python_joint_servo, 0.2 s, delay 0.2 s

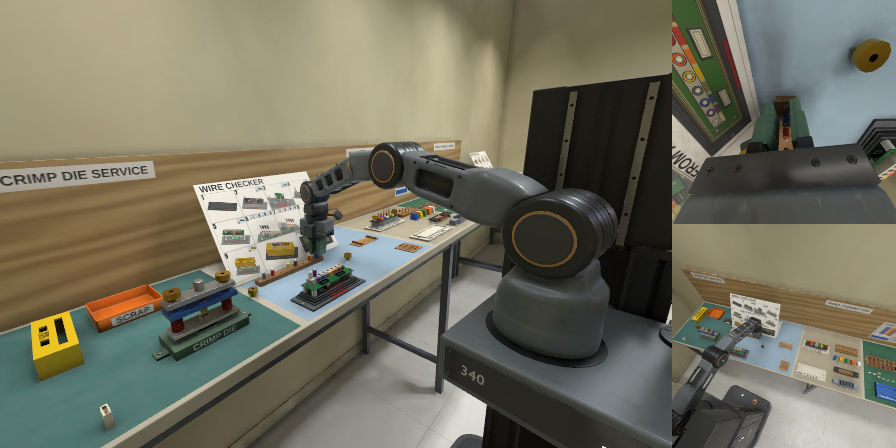R joints 93 68 44 0 68 70, 21 -630 35, 0 -1 -100, -29 96 -1, 17. Torso joints 467. Base. Camera 572 111 366, -63 -74 -26, -76 65 -3
arm.servo_j([1.632, 1.190, 0.761, -0.002, 1.184, 1.215])
arm.gripper.move(0.017)
torso.move(0.467)
base.move(0.000, 0.000, 0.000)

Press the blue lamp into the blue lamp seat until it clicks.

arm.servo_j([1.632, 1.202, 0.757, -0.002, 1.177, 1.215])
arm.gripper.move(0.000)
